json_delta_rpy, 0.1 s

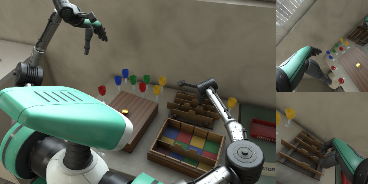R 719 -144 106, 6 2 -100, 98 19 6, 18, tips 15 30 124, 23 64 126, 6 63 125, -10 40 66, -21 39 60. L 517 265 395, 0 1 -100, -100 0 0, 96, tips 15 12 123, 21 -106 124, 4 -106 125, -13 -107 122, -28 -104 102. Base. Camera -97 -338 880, 62 41 -66, 53 -85 -4

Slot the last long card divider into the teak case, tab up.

{"right": {"position": {"x": 0.1, "y": -0.6, "z": -8.5}, "rotation": {"roll": -0.2, "pitch": 0.0, "yaw": 0.0}, "grip": 0.12, "thumb": {"thumb_x": 0.0, "thumb_y": 2.5, "thumb_z": 0.0}, "index": {"index_x": 0.0, "index_y": -3.0, "index_z": 0.0}, "middle": {"middle_x": 0.0, "middle_y": -2.5, "middle_z": 0.0}}}
